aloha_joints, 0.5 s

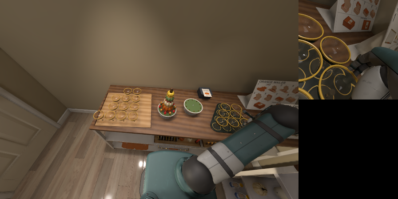R joints 57 56 81 6 8, 455 -565 118, 8 4 -100, 45 -89 0, 73, tips 15 2 125, 21 91 125, 4 89 125. Torso joints 671. Base. Camera 17 180 858, 63 6 -77, 10 -100 0
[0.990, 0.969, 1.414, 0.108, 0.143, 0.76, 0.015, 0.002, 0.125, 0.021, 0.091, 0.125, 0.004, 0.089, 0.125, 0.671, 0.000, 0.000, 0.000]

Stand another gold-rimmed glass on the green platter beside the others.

[0.991, 0.986, 1.410, 0.095, 0.142, 0.81, 0.015, -0.002, 0.125, 0.021, 0.095, 0.125, 0.004, 0.092, 0.125, 0.671, 0.000, 0.000, 0.000]
